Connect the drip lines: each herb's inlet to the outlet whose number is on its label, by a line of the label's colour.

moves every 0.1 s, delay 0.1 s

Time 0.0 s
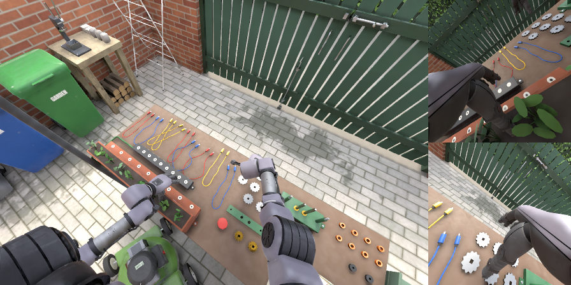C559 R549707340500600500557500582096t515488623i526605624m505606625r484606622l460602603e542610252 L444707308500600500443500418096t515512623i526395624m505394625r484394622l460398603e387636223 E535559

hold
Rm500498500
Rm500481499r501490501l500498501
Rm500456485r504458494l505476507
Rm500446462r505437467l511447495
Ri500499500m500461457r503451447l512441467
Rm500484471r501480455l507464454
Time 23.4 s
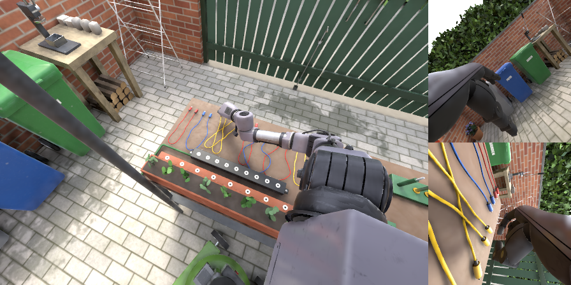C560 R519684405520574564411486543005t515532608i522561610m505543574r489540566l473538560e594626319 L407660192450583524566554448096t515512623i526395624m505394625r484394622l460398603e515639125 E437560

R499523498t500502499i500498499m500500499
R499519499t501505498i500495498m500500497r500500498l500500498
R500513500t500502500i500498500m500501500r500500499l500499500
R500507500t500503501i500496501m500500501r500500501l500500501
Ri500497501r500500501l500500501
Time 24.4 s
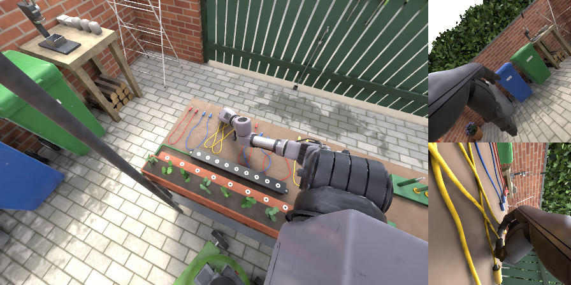C560 R519694405520574564411486543000t516537608i521554609m505544574r489540565l473537559e588633314 L407660192450583524566554448096t515512623i526395624m505394625r484394622l460398603e515639125 E437560

R497483497500501499500t501509496i499492495m500500497r500500497l500500497
R494474494495502500500t502505498i500495497m500500497r500500497
R490469489488503501500t502503499i500496498m500500497r500500497l500500498
R485469483482504503500m500500497r500500497l500500498
R481469477477505504500t502504498m500500497r500501497l500501498
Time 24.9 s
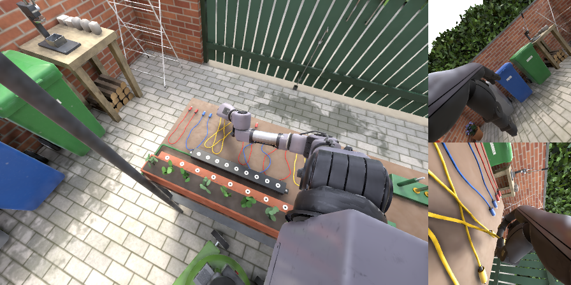C560 R516683401521581555412490547000t514539608i521553609m505544568r489540560l473537555e592627319 L407660191450583524566554448096t515512623i526395624m505394625r484394622l460398603e515639125 E437560

R479472472473506506500t502505498i500494497m500500497l500501498
R477473468469506507500t502506497i499493496m500500497r500501498l500501498
R477477466468506509500t502507497r500501498
R476481465468507510500t502509496i499491495m500501498l500501499
R476485464468507511500i499491494r500501499l500501499
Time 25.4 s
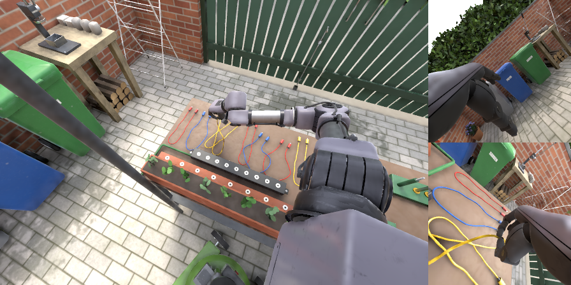C560 R504670383512599506418506557000t514539608i521553610m505544564r488542557l473539552e594608335 L407660192450583524566554448096t515512623i526395624m505394625r484394622l460398603e515639125 E437560

R476487465468506512500t502510495i499490494r500501499l500501499
R478491466468506513500l500501499
R478494466469506513500
R478499465469505514500
R479504464469504515500
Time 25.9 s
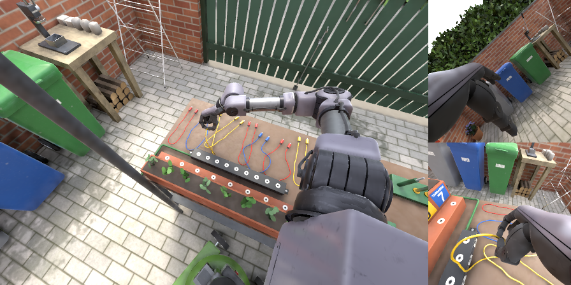C560 R493665364492590456421521557000t514539608i521553610m505545563r488543555l472540551e591598341 L407660192450583524566554448096t515512623i526395624m505394625r484394622l460398603e515639125 E437560

R481510465470504515500
R482516466472503514500
R484522471480501511500t503508496i500492495
R488524478489500507500t502505498i499495497
R494519488495500503500t502504498
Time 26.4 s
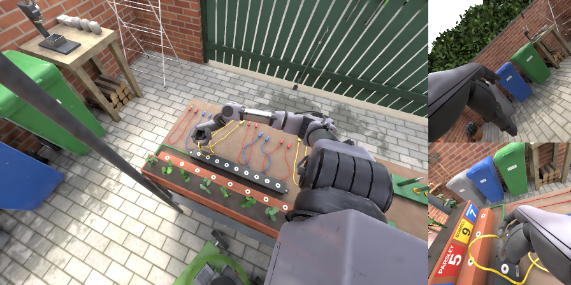C560 R482671343471553420417527548000t514539608i521552610m505545563r488543555l472540551e586617333 L407660191450583524566554448096t515512623i526395624m505394625r484394622l460398603e515640125 E437560

R498511495i500496497
R500504499r500500501
Rl500500501
hold
R500500501
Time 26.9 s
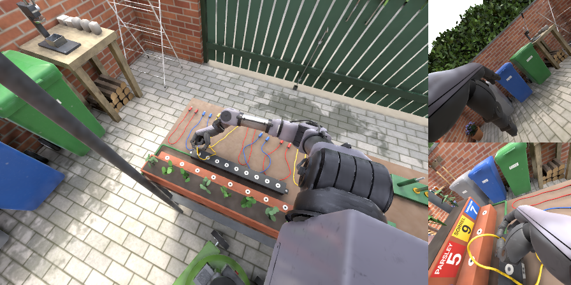C560 R481675341470550418416527547000t514539608i521553609m505545563r488543556l472540551e584624328 L407660192450583524566554448096t515512623i526395624m505394625r484394622l460398603e515639125 E437560

hold
hold
R500503500502500498500
R500505500504500497500
R499505499503500497500
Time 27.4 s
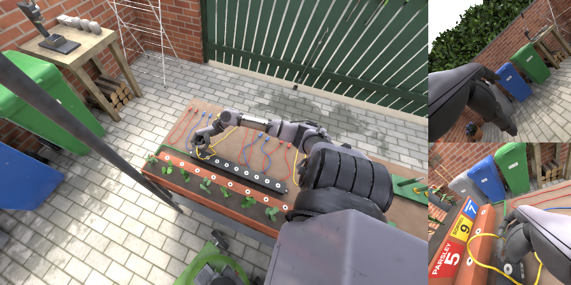C560 R481676341471552420417528548000t514539608i521553609m505545563r488543556l472540552e584624328 L407660192450583524566554448096t515512623i526395624m505394625r484394622l460398603e515639125 E437560

R500506499
R500507499
R500507500
R500508500
R501509499t502506498i499495497
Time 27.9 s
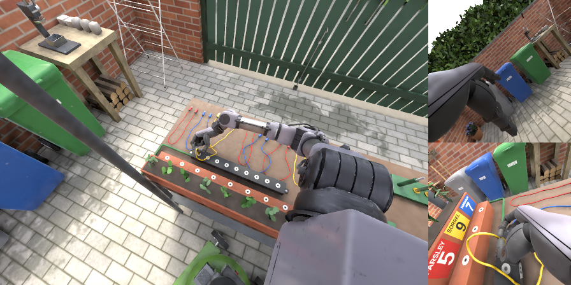C560 R480679341472554421417529548000t514538607i521553609m505545563r488543556l472540552e583627326 L407660192450583524566554448096t515512623i526395624m505394625r484394622l460398603e515640125 E437560

R502510497t502507498i499494497
R502510497t502508497i500493496l500500499
Rt502509497i500492496
Rt501510497i499491495r500500499
R501501499t501511496
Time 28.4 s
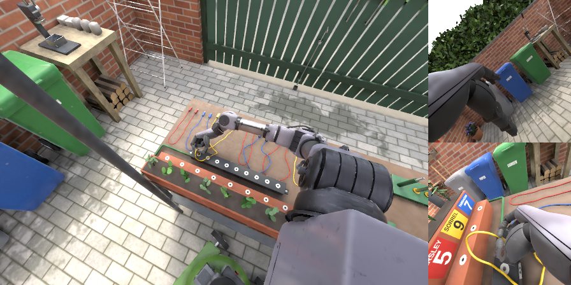C560 R480681341472554421417528548000t516538607i521553609m505545563r488543556l472540551e582628324 L407660192450583524566554448096t515512623i526395624m505394625r484394622l460398603e515640125 E437560

R501497500i499491494
R500496500
hold
Rt502509496i499491495
Ri499490494
Rt503509496i499491494
R500500501t503506497i500495496m500500502r500499502l500499502
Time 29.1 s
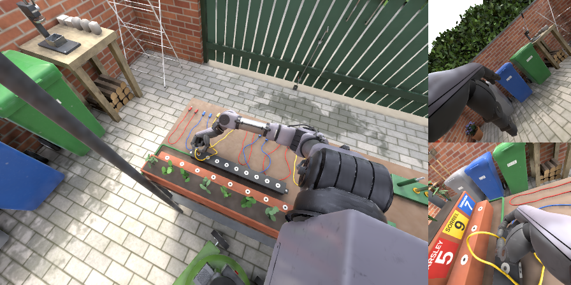C560 R480680341472554420417529548000t514539608i521552610m505545563r488543555l472540551e582628325 L407660192450583524566554448096t515512623i526395624m505394625r484394622l460398603e515639125 E437560

Rt502498499i500502498m500499507r500499505l501498505
Rt502494501i501507500m500500508r501496507l500499506
R501498503t502493501i501508500m500500506r500497507l500499505
R503491506t500494501m500500505r500500506l500499504
R505484511502500500500t499498500i500502500r500501503
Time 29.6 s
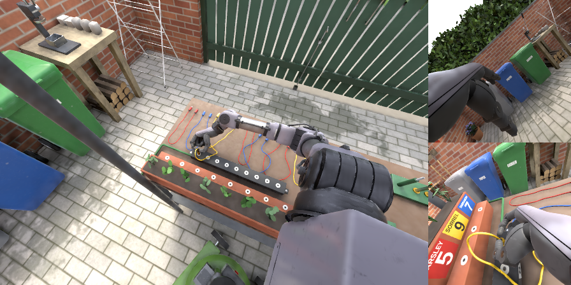C560 R481679342472554420417529548004t516533609i522560609m505544572r489539564l473538557e582627326 L407660191450583524566554448096t515512623i526395624m505394625r484394622l460398603e515639125 E437560

R512476524511499496500
R518473537522498492500
R520478543529498489500
R520486543531498489500
R519493541532497489500
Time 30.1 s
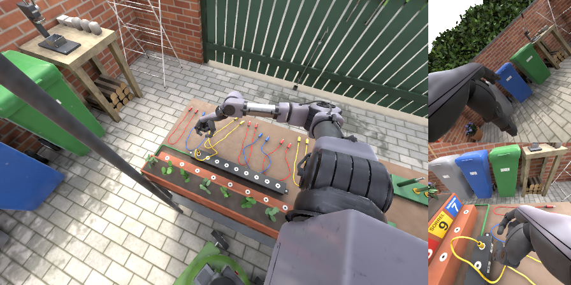C560 R488669357480576438419523554005t515532608i522561609m505544574r489540566l473538559e589609337 L407660192450583524566554448096t515512623i526395624m505394625r484394622l460398603e515639125 E437560

R519497541533497488500
R519501541533498488500
R519504539532498488500
R519508538532498488500
R519510538533498488500
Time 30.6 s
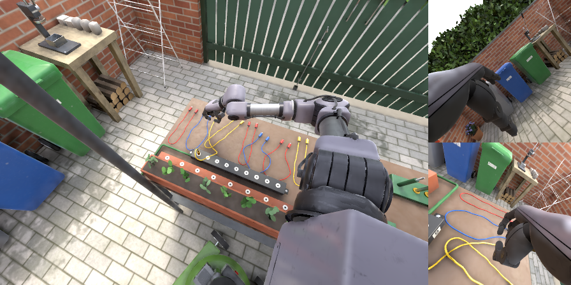C560 R499669382503600496419505558005t515532608i522561609m505544574r489540566l473538559e592604338 L407660192450583524566554448096t515512623i526395624m505394625r484394622l460398603e515639125 E437560

R518514536533498488500
R518517535533498488500
R516521531530498489500
R514522526526498490500
R511524519520499493500
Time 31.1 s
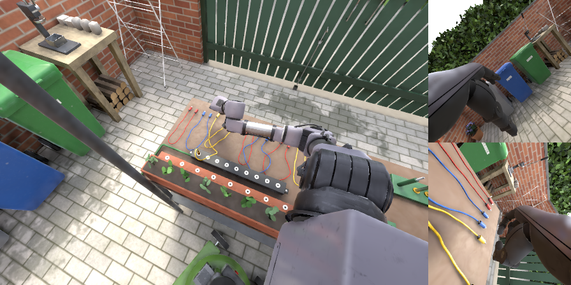C560 R509676403521584549416489553005t515532608i522561609m505544574r489540566l473538559e588625324 L407660192450583524566554448096t515512623i526395624m505394625r484394622l460398603e515639125 E437560

R507523512512499496500
R503518506505500498500
R501511503502500499500
R500505500
hold
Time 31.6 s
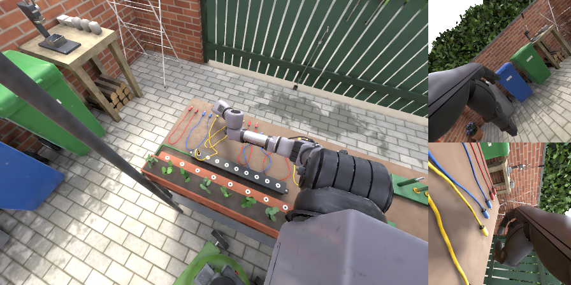C560 R511683408524574562415486550005t515532608i522561609m505544574r489540566l473538559e583634317 L407660192450583524566554448096t515512623i526395624m505394625r484394622l460398603e515639125 E437560

hold
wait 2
R496500498500503500500
R491500496500505500500
R485499493500506500500
R484500491500507499500
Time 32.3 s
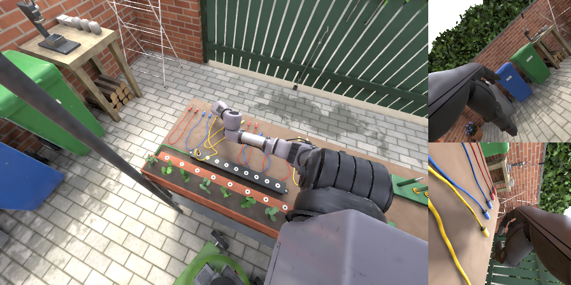C560 R510684407527575561417486553005t515532608i522561609m505544574r489540566l473538559e580636315 L407660192450583524566554448096t515512623i526395624m505394625r484394622l460398603e515639125 E437560

R487500493500506499500
R492500496
R498499499500501500500
hold
R500500500
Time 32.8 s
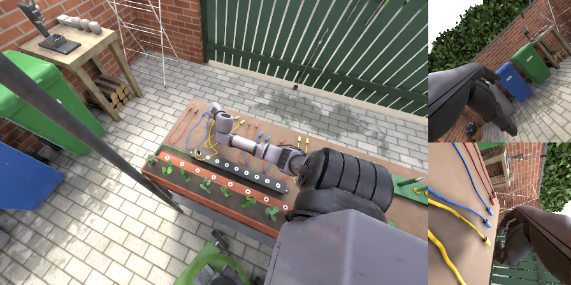C560 R505684404532574559421487560005t515532608i522561609m505544574r489540566l473538559e572641312 L407660191450583524566554448096t515512623i526395624m505394625r484394622l460398603e515639125 E437560

hold
hold
hold
R500511500
R499521500t501502500i500499500
R498524500t501503499
